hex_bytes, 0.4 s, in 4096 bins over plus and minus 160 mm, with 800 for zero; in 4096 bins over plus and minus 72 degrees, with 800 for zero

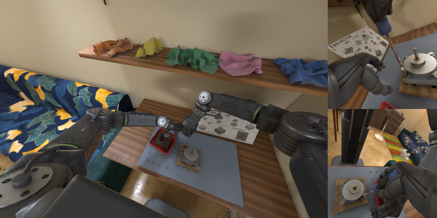R 141 503 314, 12 99 -7, -88 7 -48, 18, tips 13 22 104, 20 51 106, 5 56 105, -9 36 47, -18 35 43. L 118 625 367, 28 94 -18, -93 22 -29, 49, tips 13 -8 104, 20 -70 106, 5 -70 105, -8 -34 55, -18 -33 50. Base. Camera 752, 0 71 70, 100 0 0

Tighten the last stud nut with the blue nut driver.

7F181681A7C581EA38F68800800800800800800800800800800800800800800800800800800800800800629800800800800800800800800800800800800800800800800800800
